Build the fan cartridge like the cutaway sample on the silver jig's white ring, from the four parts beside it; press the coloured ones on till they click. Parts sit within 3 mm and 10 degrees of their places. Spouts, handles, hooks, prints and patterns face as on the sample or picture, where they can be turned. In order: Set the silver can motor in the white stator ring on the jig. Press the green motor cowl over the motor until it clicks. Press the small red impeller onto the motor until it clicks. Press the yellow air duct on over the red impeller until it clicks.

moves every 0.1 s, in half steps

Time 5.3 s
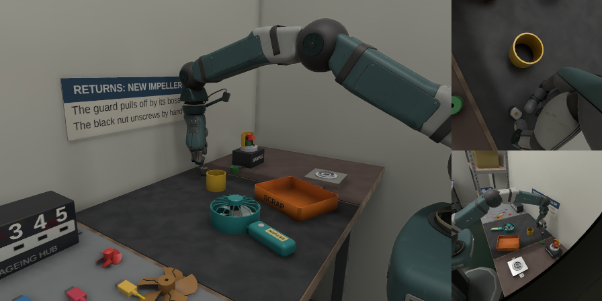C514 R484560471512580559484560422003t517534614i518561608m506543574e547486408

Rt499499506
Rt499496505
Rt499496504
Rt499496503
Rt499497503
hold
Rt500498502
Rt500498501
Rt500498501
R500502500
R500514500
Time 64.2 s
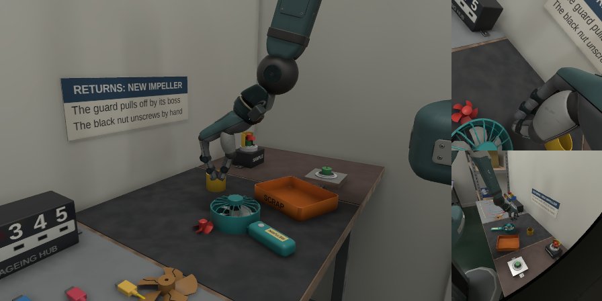C514 R499551407499600500410499543000t515537624i521552626m504552625e555416385

R567500562500520498500t500505500
R535500532500510500500t500503500i500499500
Rt500505498i499496498m500498499
R501500504t501509497i499493497m500497498
R500500500500500500500
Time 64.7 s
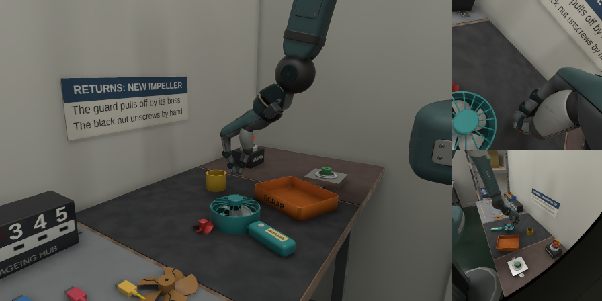C514 R507551415500600500414500551000t515541624i521550625m504549625e558415389

R500500498t501504499i500497499m500499500
R492500489493502497500t501500500i500501500m500503501
R482502481487504494500t501493500i500508501m500510501
R477502476482510489500t500487500i500510499m500515500
R477502476477516486500t500487500i500515500m500514500
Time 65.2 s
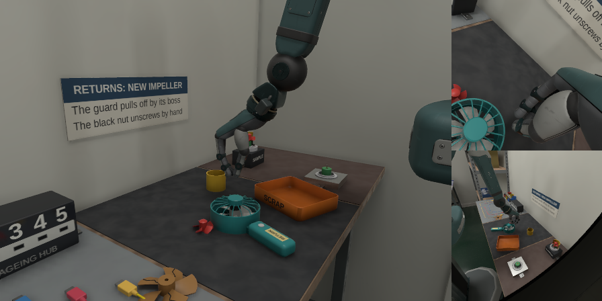C514 R504551411504600491416508554007t515535624i521556625m504558625e557415388

R477502476477518484500i500510500
R477502476476520482500
R477502476478520482500
R477504476480520482500
R477504476480522482500
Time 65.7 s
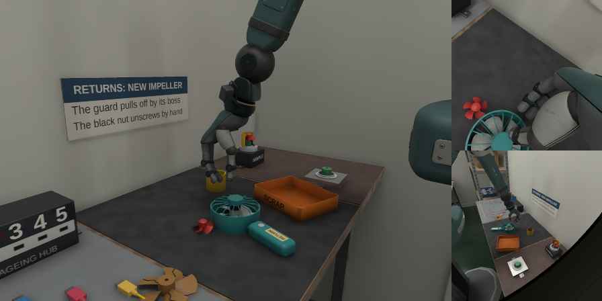C514 R499552404516594469431533564025t515527624i521566625m504567625e553417386

R477504476482522481500
R477506476484522479500
R477508474486522478500
R474508472487522478500
R474510472489520478500
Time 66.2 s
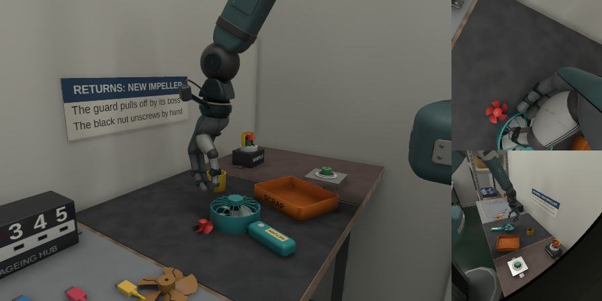C514 R493553396525584451454555570025t515527624i521566625m504567625e546423385

R477514474493512483500
R481516477
R489514484500498498500
R495508493
hold
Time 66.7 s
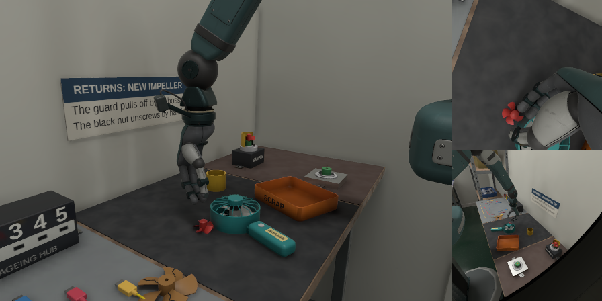C514 R489556391529580447462560570025t515527624i521566625m504567625e540428383

R500502500
hold
hold
R500518502
R501534504
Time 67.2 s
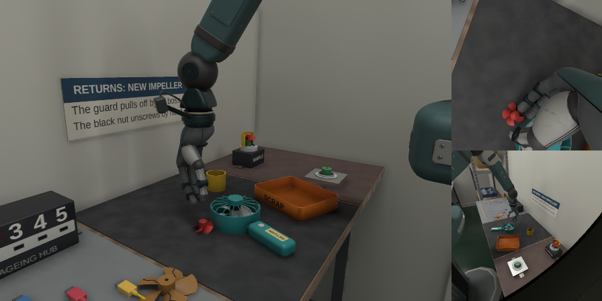C514 R489558391529580447461560570025t515527624i521566625m504567625e539429383

R501540504
R500534502
R502524498
R501514496
R502506491
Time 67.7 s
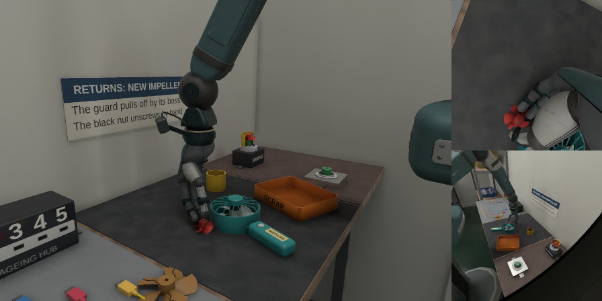C514 R489566391529580447461560570025t515527624i521566625m504567625e536434385

R504502489
R505500485
R504500481
R502500479
R502500479
